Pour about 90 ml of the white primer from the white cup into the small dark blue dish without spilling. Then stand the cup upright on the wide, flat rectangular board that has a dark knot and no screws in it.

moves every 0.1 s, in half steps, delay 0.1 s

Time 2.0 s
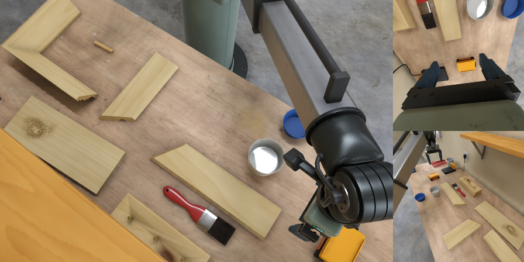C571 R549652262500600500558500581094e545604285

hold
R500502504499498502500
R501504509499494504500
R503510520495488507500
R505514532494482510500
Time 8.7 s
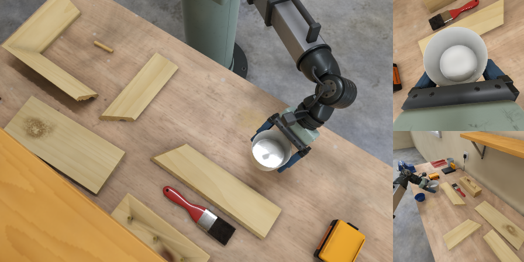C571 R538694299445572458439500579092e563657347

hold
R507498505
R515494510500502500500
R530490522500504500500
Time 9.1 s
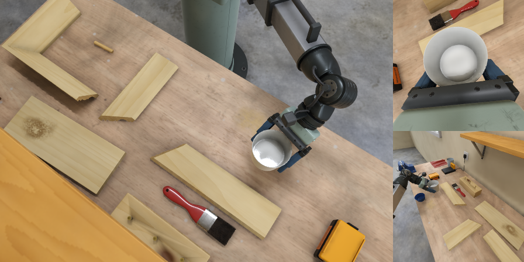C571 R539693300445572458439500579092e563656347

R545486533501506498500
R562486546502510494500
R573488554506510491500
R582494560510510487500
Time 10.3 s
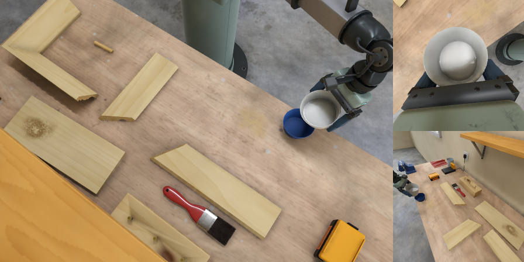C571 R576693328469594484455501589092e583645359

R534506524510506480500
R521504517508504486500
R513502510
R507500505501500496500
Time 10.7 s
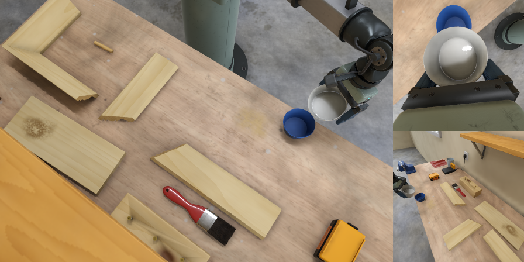C571 R584694334483598492459500591092e583644360

hold
hold
R498500499
hold
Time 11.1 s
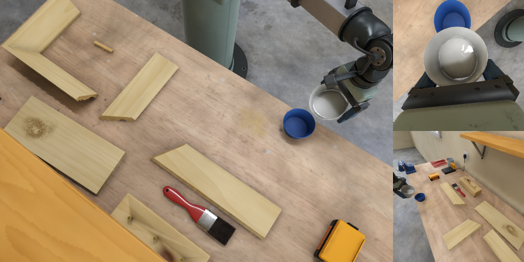C571 R585695334484599493459500591092e583644360

hold
hold
hold
hold
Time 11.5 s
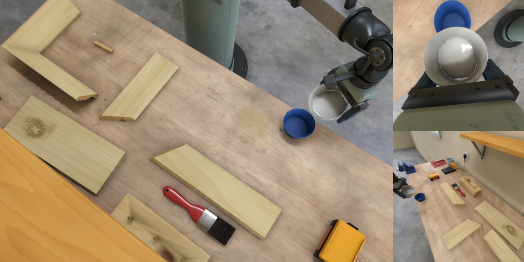C571 R585695334484599493459500591092e583644360

hold
hold
hold
hold
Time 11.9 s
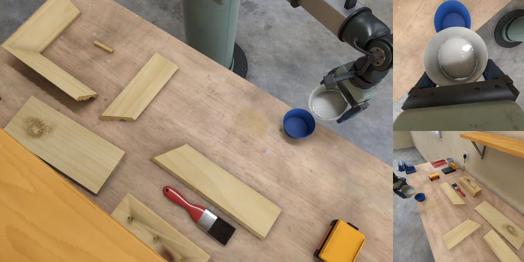C571 R585695334484599493459500591092e583644360

R502500501501500496500
R502502501503500493500
R502504501505500487500
R502506501508500486500
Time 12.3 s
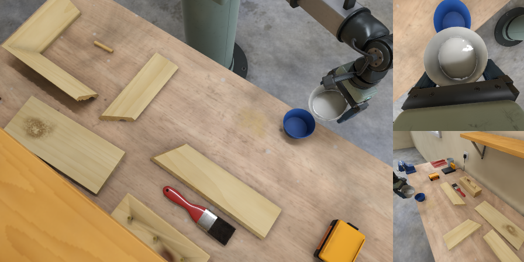C571 R585695334487599494459500591092e582645360

R503508499508500484500
R503508499507500481500
R502506501507500481500
R502506501507500483500
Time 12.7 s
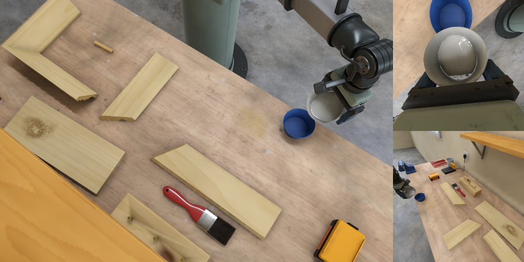C571 R585697334499600499459500591092e576645357

R502504501508500484500
R500502500508500484500
R500502500504500489500
R500502500503500493500
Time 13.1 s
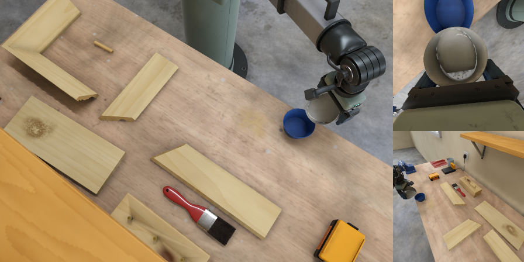C571 R586698335511599505459500591092e570647354

R500500500502500494500
R500498500502500494500
R500496500501500496500
R500496500501500496500
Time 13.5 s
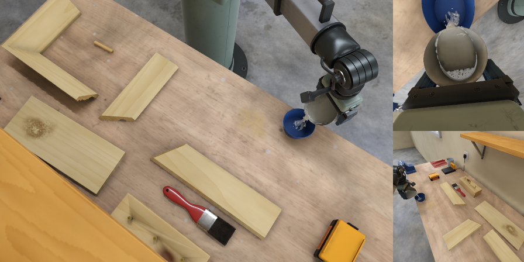C571 R586698335516598507459500591092e568647353

R500498500502500494500
R500498500502500494500
R500498500502500494500
R500496500502500494500
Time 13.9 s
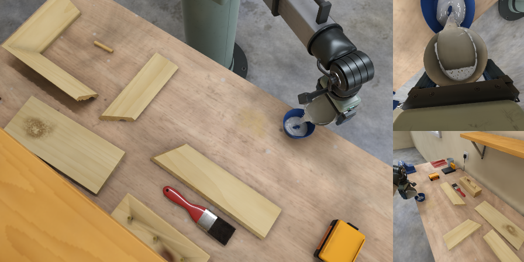C571 R586698334520598509459500591092e566647353

R498498499504500495500
R498498499504500495500
R500498500503500493500
R500496500503500493500
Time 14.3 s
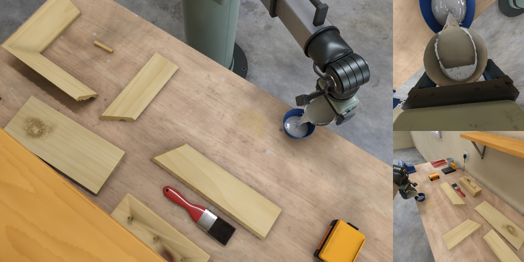C571 R585697334523597511459500591091e564648351

R500496500502500494500
R498498499502500494500
R498498499503500493500
R500496500503500493500
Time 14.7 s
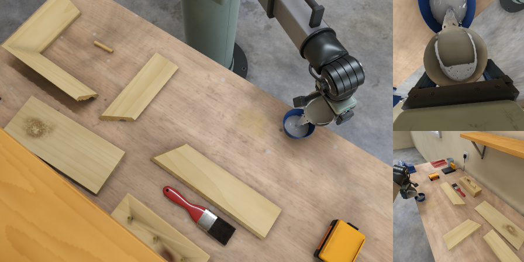C571 R585697334528595513459500591091e562648350

R500496500503500493500
R498498499503500493500
R498498499503500493500
R500496500503500493500
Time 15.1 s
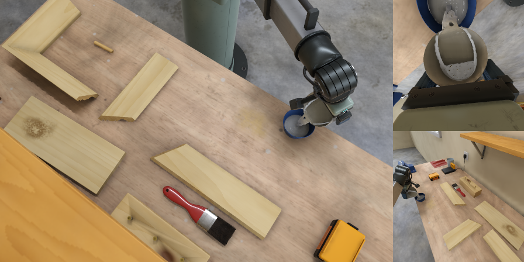C571 R585696334533593515459500591091e559648349

R498496499505500493500
R498496499506500491500
R498496499504500491500
R498498499504500491500
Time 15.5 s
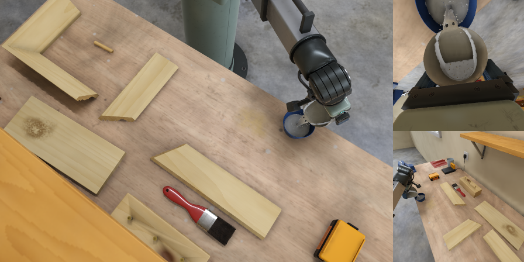C571 R585696334539591518459500591091e556649348

hold
hold
hold
hold
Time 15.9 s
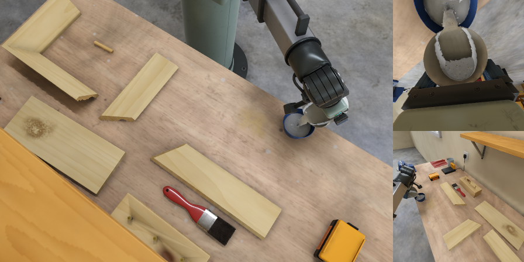C571 R585695334542589519459500591091e554650347

R502502501497500507500
R501504503494500515500
R503506503489500523500
R502508501486500529500
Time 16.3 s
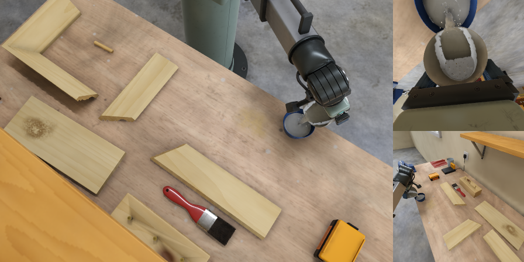C571 R585696334538591517459500591091e557649348

R504508501485500533500
R502508501485500533500
R500508500485500533492
R499506497485500533500
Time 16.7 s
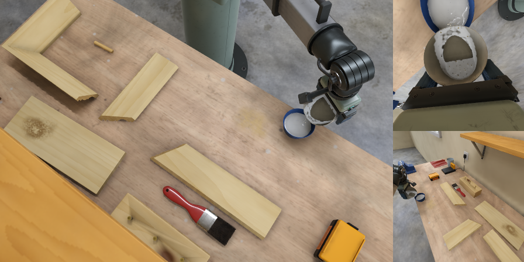C571 R585698335516598507459500591089e568647353

R496500499485500533500
R496494499485500533500
R494490498486500531500
R494486498487500534500
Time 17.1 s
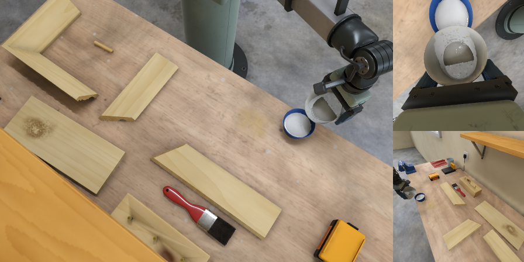C571 R585698334493600496459500591089e579647358

R493482497488500530500
R494480498488500525500
R496488499492500514500
R498496499498500506500
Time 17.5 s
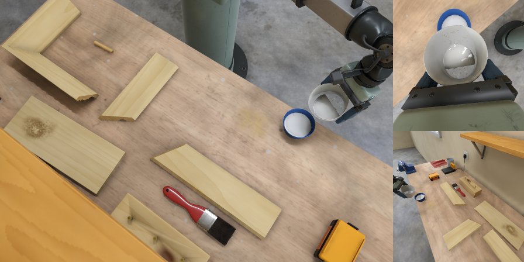C571 R584694334472595487459500591089e588646362

hold
hold
R498498499499500504500
R492498499497500507500
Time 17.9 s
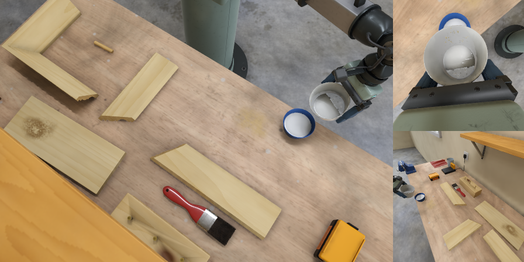C571 R583694334469594486459500591089e589646363

R483494500494500515500
R475492499489502522500
R463488496487502527500
R445488493486502531500
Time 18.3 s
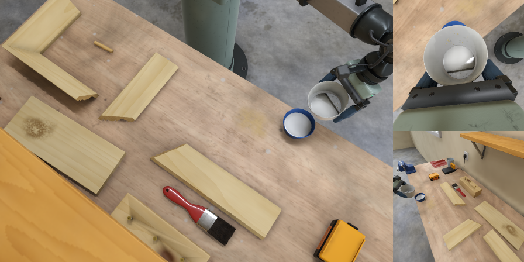C571 R580693333460590482459500591089e591647365

R419488492489502528500
R397490490491502524500
R388492489494502515500
R388496489497504507500
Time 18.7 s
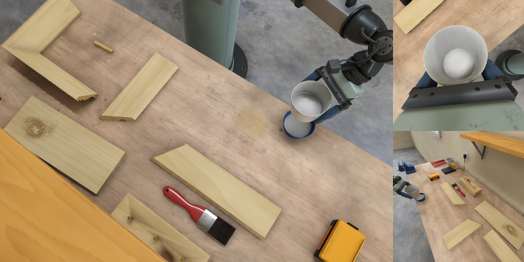C571 R564690331443579476461500592089e585651367

R389498487499504504500
R387500486
R391500487499502502500
R391500487499504502500
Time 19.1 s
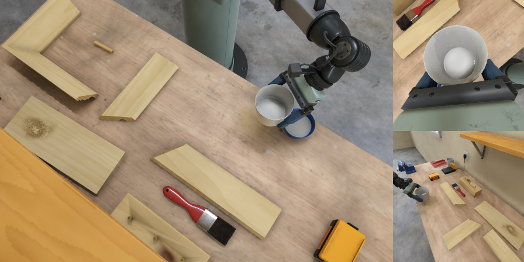C571 R540690329440576476463500593089e566652365

R391498487499504502500
R389498487
R391500487499502502500
R389500487499504502500
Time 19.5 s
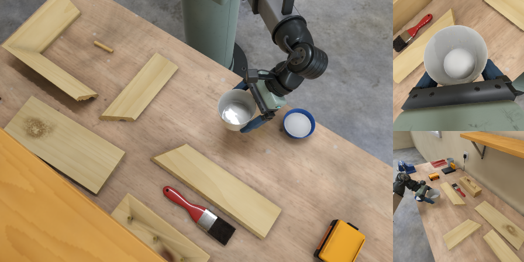C571 R517690326439576477465500594089e546652363

R389498487499504502500
R388498489499504502500
R389500487
R389500487499502504500
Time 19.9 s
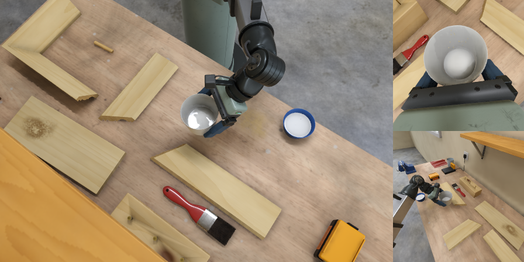C571 R493690323437575479467500594089e527652360

R391498487499504504500
R389498487
R391500487499502502500
R387500488499504502500
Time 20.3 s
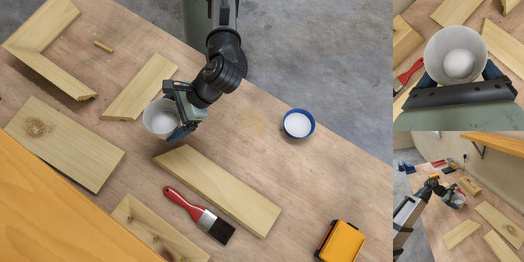C571 R470690320436574479469500595089e508653356

R391500487
R389500487499502502500
R391500487499502502500
R391500487499504502500
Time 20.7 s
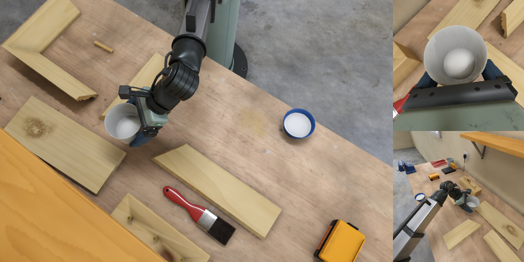C571 R445690317435573480471500596089e487653352

R389504487499504502500
R394508486
R394520486499502502500
R397530488499504502500
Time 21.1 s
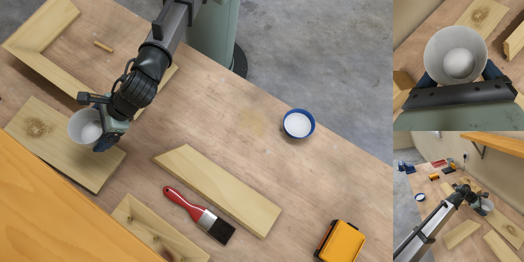C571 R422691314434573482473500596089e468654348

R411536491
R428536493
R453530494500502500500
R472520495
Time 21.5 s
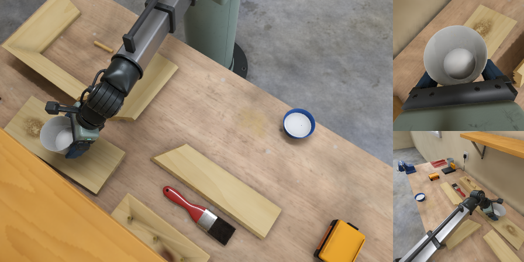C571 R403698312433572483475500597089e451660345

R490508498
hold
R500500500
hold
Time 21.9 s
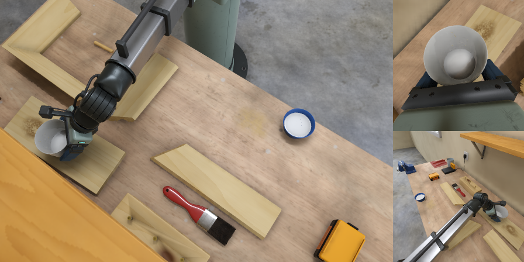C571 R399701311433572483476500597089e448663344

hold
R500504500
R500510500
R500518500
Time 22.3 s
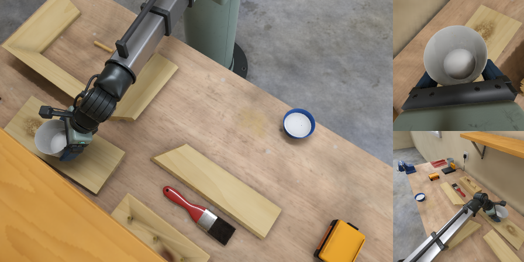C571 R399701311433573483476500597089e447663344

R500524500
R500522500
R500514500
R502506501
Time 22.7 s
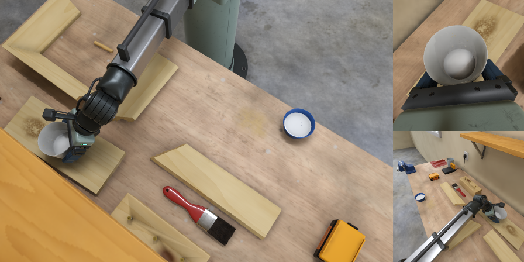C571 R399706311433572483476500597089e447667344

hold
R500502500
hold
R500502500500500500510
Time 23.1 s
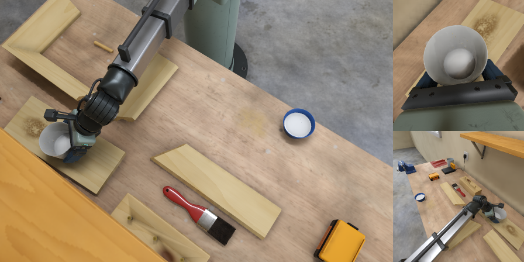C571 R399706311433572483476500597089e448667344

hold
hold
hold
hold
